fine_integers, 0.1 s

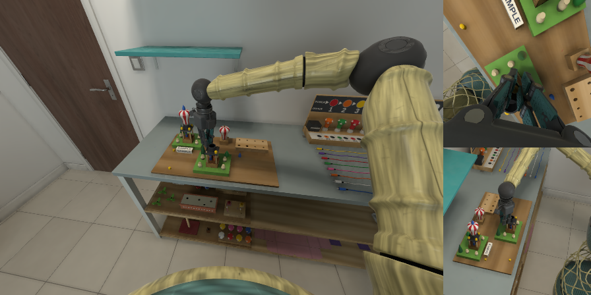R 701 77 141, 0 0 -100, 61 -79 0, 12. Camera 136 1 555, 78 1 -62, 1 -100 0
70118,7736,14102,-29677,-10195,-34,1170

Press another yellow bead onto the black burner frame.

70127,7708,13476,-29678,-10195,-32,0
